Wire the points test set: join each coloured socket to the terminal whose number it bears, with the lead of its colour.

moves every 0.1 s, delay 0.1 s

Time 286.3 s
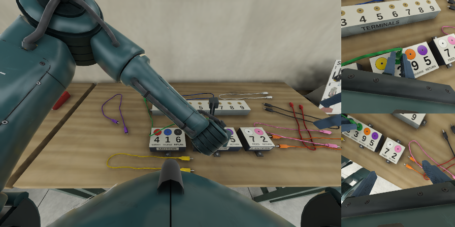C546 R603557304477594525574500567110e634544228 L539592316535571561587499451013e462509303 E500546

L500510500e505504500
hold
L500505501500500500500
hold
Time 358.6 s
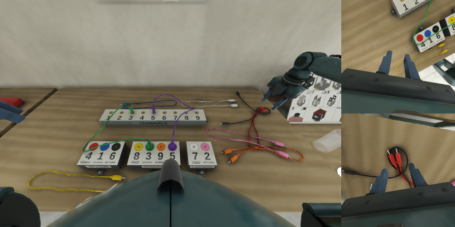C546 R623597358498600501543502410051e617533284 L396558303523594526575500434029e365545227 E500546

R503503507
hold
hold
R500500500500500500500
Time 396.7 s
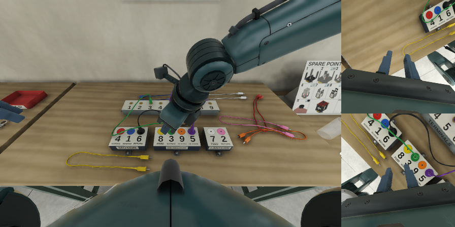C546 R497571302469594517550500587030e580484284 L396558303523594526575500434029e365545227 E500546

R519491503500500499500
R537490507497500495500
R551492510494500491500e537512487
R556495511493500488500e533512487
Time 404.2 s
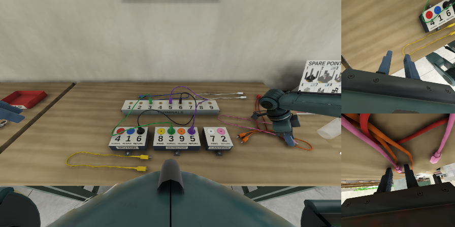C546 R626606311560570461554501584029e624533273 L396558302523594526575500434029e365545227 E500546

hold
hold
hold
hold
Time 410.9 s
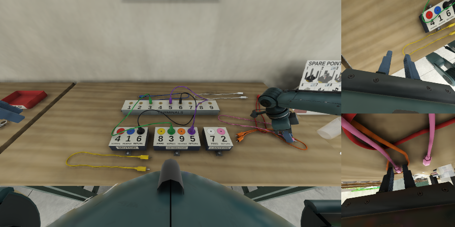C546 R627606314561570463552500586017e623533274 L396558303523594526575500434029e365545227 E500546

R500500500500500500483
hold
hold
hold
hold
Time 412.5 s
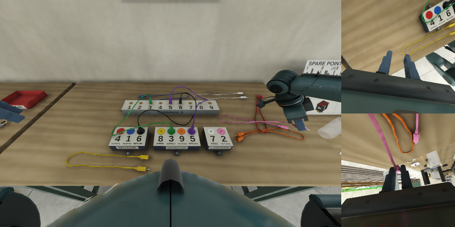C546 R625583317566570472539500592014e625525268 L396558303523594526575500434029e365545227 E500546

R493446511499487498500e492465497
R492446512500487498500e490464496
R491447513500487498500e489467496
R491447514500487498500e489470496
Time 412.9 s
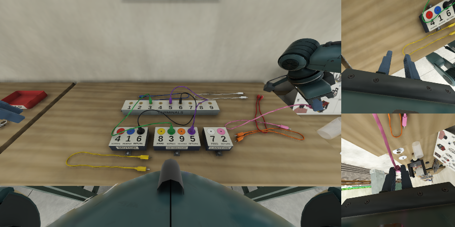C546 R622560322572568485520500598014e622510266 L396558302523594526575500434029e365545227 E500546

R491447514500487498500e488472496
R490447515500487498500e488475497
R489447515500487498500e487478498
R489447516500487498500e487479498
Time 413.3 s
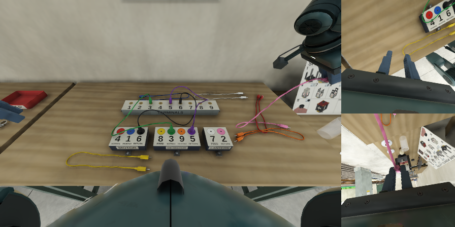C546 R618538328575566499502500600014e617500265 L396558303523594526575500434029e365545227 E500546

R489447517501487498500e486479499
R489448517501487498500e485480499
R489448517501487497500e484481500
R488448518501487497500e483481501
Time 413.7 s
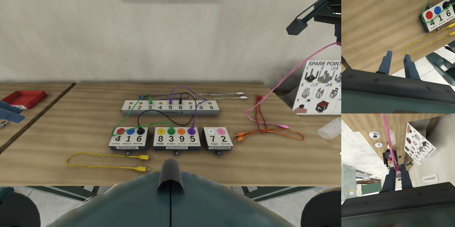C546 R614518334576564511485500599014e612493264 L396558303523594526575500434029e365545227 E500546

R488448518501487498500e481481502
R488448518501487498500e480483502
R488450517501487498500e480484503
R490458515501489498500
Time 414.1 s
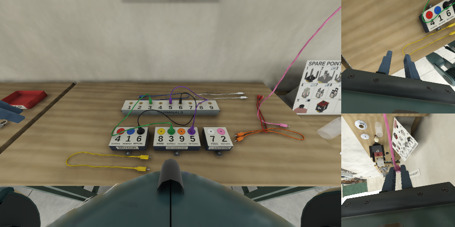C546 R609496342574562525467500595014e604485265 L396558302523594526575500434029e365545227 E500546

R493470511501492498500
R496485506
R499495502
R500500500500500500500
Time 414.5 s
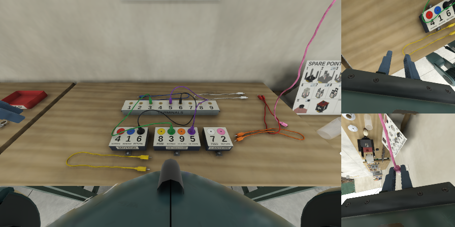C546 R605483346572560535456500590014e599481267 L396558303523594526575500434029e365545227 E500546

hold
hold
hold
hold
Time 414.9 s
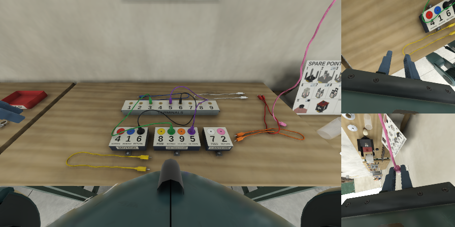C546 R605483346572560535456500590014e598481267 L396558303523594526575500434029e365545227 E500546

R509483500501494499500
R518466500503487497500
R522457499504484496500
R521457499504484495500
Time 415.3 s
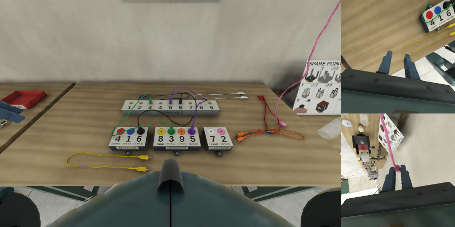C546 R610474346568558544446499584014e601481263 L396558303523594526575500434029e365545227 E500546

R520458500504485495500
R520458500504485495500
R521458499504485495500
R519460499504486496500
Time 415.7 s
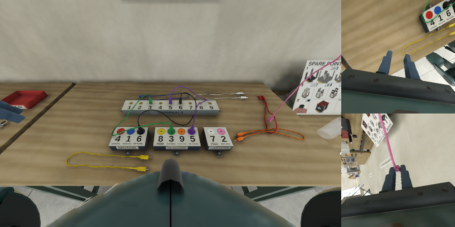C546 R619457347560552561429499570014e601480260 L396558303523594526575500434029e365545227 E500546

R511475499502491497500
R503491500
R500499501
hold
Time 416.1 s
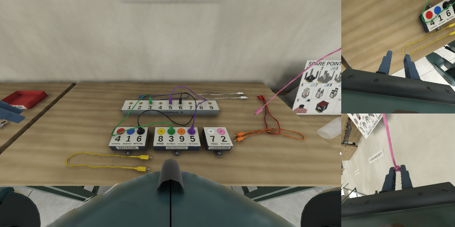C546 R623448346554548569421500562014e600479260 L396558303523594526575500434029e365545227 E500546

hold
hold
hold
hold
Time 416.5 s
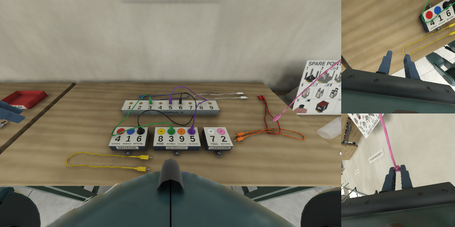C546 R623448346555548569422500562014e600479261 L396558303523594526575500434029e365545227 E500546

hold
hold
hold
hold
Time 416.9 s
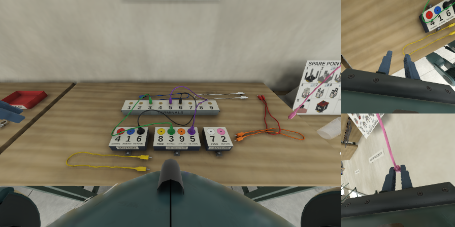C546 R623448346555548569422500562014e600479261 L396558303523594526575500434029e365545227 E500546

hold
hold
hold
hold
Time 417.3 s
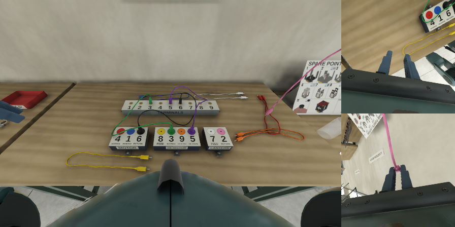C546 R623448346555548569422500562014e600479261 L396558303523594526575500434029e365545227 E500546

hold
hold
hold
hold
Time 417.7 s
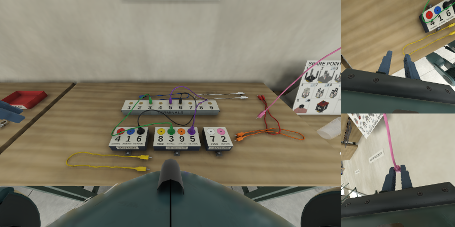C546 R623448346555548569422500562014e600479261 L396558303523594526575500434029e365545227 E500546

hold
hold
hold
hold
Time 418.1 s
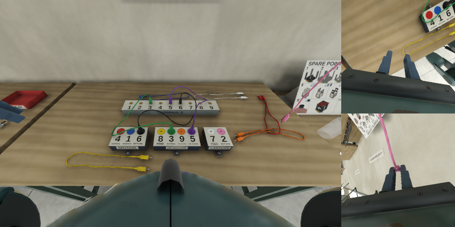C546 R623448346555548569422500562014e600479261 L396558303523594526575500434029e365545227 E500546

hold
hold
hold
hold
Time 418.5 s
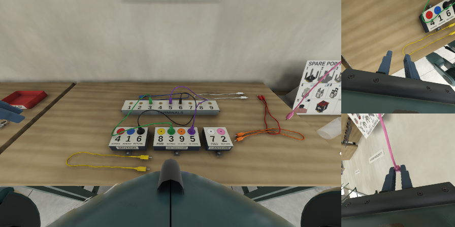C546 R623448346555548569422500562014e600479261 L396558303523594526575500434029e365545227 E500546

hold
hold
hold
hold
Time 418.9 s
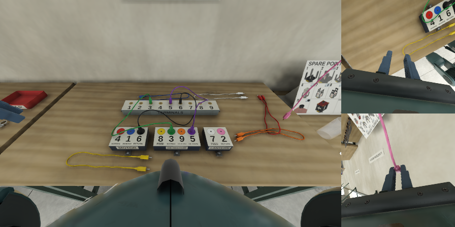C546 R623448346555548569422500562014e600479261 L396558303523594526575500434029e365545227 E500546

hold
hold
hold
hold
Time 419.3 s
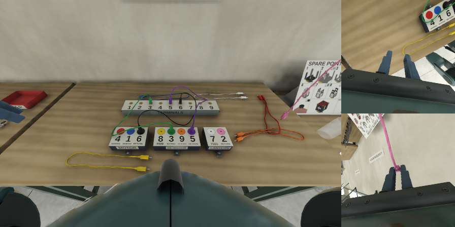C546 R623448346555548569422500562014e600479261 L396558303523594526575500434029e365545227 E500546

hold
hold
hold
hold
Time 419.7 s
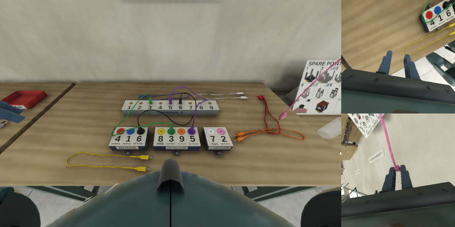C546 R623448346555548569422500562014e600479261 L396558303523594526575500434029e365545227 E500546

hold
hold
hold
hold
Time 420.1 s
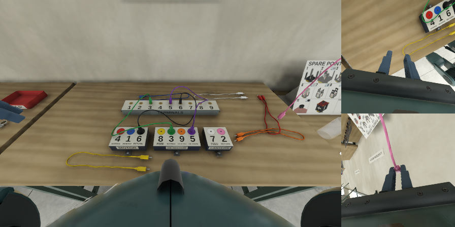C546 R623448346555548569422500562014e600479261 L396558303523594526575500434029e365545227 E500546

hold
hold
hold
hold
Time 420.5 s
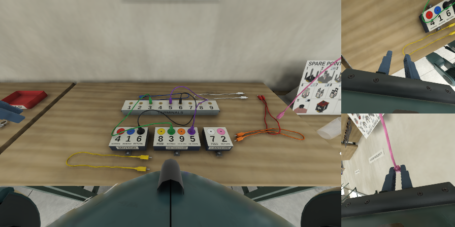C546 R623448346555548569422500562014e600479261 L396558303523594526575500434029e365545227 E500546

hold
hold
hold
hold
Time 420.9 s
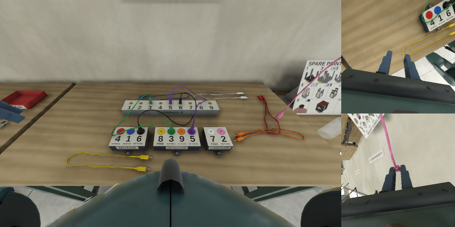C546 R623448346555548569422500562014e600479261 L396558303523594526575500434029e365545227 E500546

hold
hold
R489501500502500504500
R475503500504501508500
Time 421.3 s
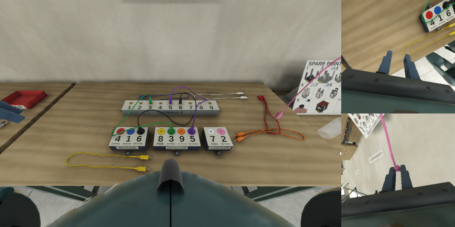C546 R622448346554548569422500562014e600479260 L396558303523594526575500434029e365545227 E500546

R460505501505503512500
R449508502506503515500
R444512503506504517500e492496502
R445515502506504518500e491496503
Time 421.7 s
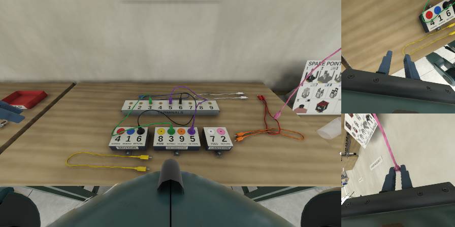C546 R605451347548552571426480564014e598478261 L396558303523594526575500434029e365545227 E500546

R446516502505504519500e491497505
R446518504505504519500e492498507
R446520505505505518500e491498508
R447521504505505518500e491499509
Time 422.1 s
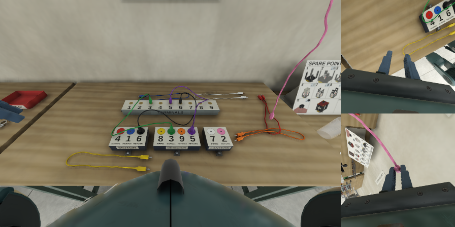C546 R582458348538557573439457566014e594477264 L396558303523594526575500434029e365545227 E500546

R448522504504505519500e490499510
R449524505503505519500e489499511
R449525505503506519500
R450526505503506518500
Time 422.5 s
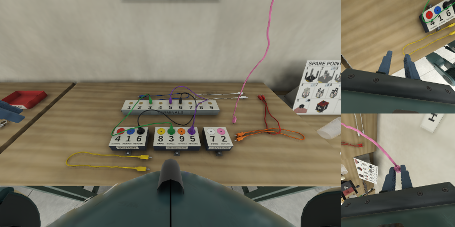C546 R560468350529561574458439567014e590477268 L396558303523594526575500434029e365545227 E500546

R451527505503506518500
R452529506502506519500e487501513
R452530506501506519500e485501513
R452531506501507519500e485502514
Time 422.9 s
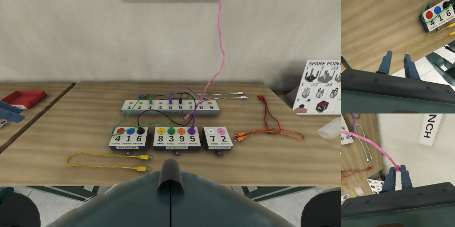C546 R539479352519565574482428567014e584477274 L396558303523594526575500434029e365545227 E500546

R453532506501507518500e485504515
R454533506500507518500e484505516
R455534506499506518500e484507516
R456535506499507519500e484507516
